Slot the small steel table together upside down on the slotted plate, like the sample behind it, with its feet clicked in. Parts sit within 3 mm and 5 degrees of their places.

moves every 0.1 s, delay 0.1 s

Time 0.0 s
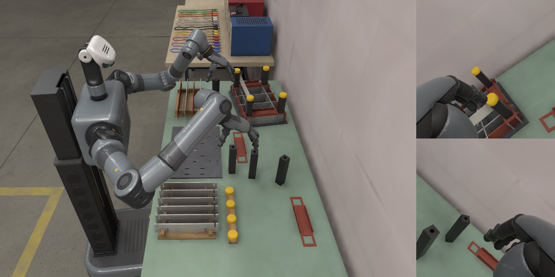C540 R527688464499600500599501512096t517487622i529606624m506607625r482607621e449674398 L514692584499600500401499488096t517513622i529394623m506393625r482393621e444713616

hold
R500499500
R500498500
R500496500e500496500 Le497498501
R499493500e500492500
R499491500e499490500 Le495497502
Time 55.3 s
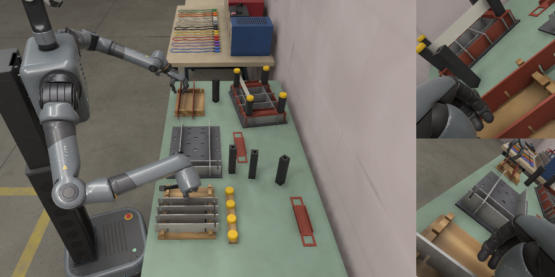C540 R480743452499600501500499600029t517524623i526570625m506570624r485570621e400683402 L458744639499600499400499500029t517476624i526430625m506430625r485430621e351662630

R500506499t500504501i499495500m500496501r500496500
R499511499t500505500i499494500m500495500r500496500
R499513499t500506500i499494500m500494500r500496500
R500511500t500506500i499494500m500494500r500496500
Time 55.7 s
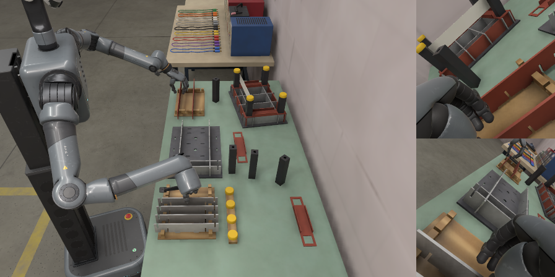C540 R480745451499600501500499600022t517527624i525565625m506566625r486567621e400683402 L458744639499600499400499500029t517476624i526430625m506430625r485430621e351662630

R500507500t500505500i499494500m500494500r500496500
R500504500t500505500i499494500m500494500r500496500
Rt500505500i499494500m500494500r500496500
Rt500505500i499493500m500494500r500496500
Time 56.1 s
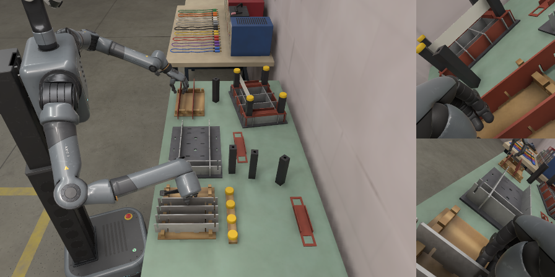C540 R480749451499600501500499600008t517534624i524558625m506559625r486562621e400684403 L458744639499600499400499500029t517476624i526430625m506430625r485430621e351662630

R500500500t500506499m500494499r500496500
Rt500505498i500495498m500498499r501494500
Rt502515495i499491496m500496498r501490500
Rt503524490i499486493m500494496
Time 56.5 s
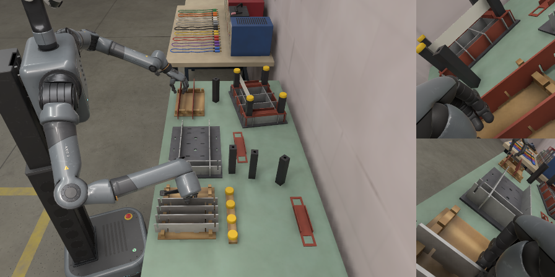C540 R480749452499600501500499600001t517537624i524554626m506554625r487556621e400684403 L458744639499600499400499500029t517476624i526430625m506430625r485430621e351662630

Rt503526489i499484493m500493496r500496498
Rt503527488m500492496r500494497
hold
Rt504526489i499484493r500495498
R500498500
R500492500
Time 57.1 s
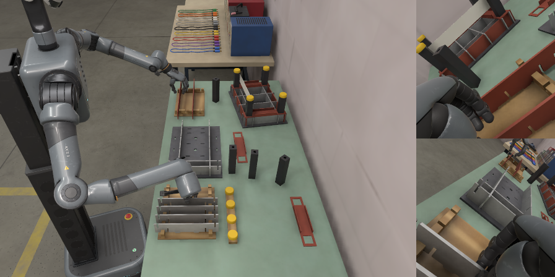C540 R480749451499600501499499600000t516538623i524553625m506554624r487553622e400684403 L458744639499600499400499500029t517476624i526430625m506430625r485430621e351662630

R500483500
R500473500
R500467502
R500466513
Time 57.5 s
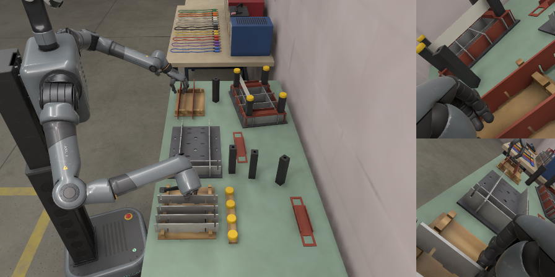C540 R480743451499600501500499600000t516539623i524553625m506553625r487553622e400683401 L458744639499600499400499500029t517476624i526430625m506430625r485430621e351662630

R501469527
R503479542500499500500
R503491552
R503496555501499500500
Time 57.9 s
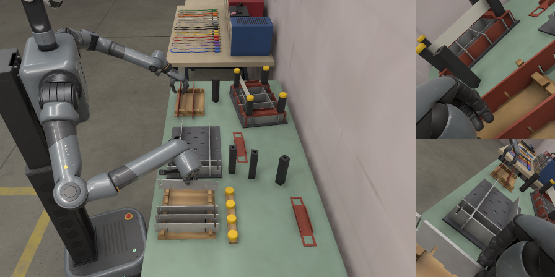C540 R481731462499600501499499600000t517539623i524554625m506553624r487552621e403681401 L458743639499600499400499500029t517476624i526430625m506430625r485430621e352662630

R503497555e521514522
R503497555501499499500m500494497e522515525
R502497555501498499500e522513527
R502497555
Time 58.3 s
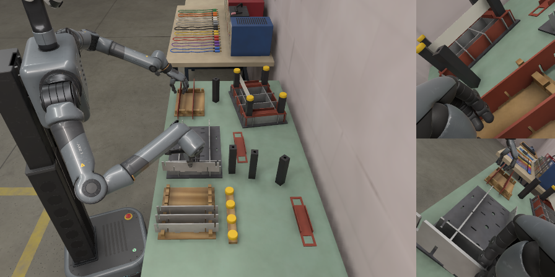C540 R482730483499600501498499600000t517539623i524554625m506553624r487552621e413687411 L458744639499600499400499500029t517476624i526430625m506430625r485430621e351662630

R503498555502499500500
R503499555
R503499554501499499500
R502501547501499499500
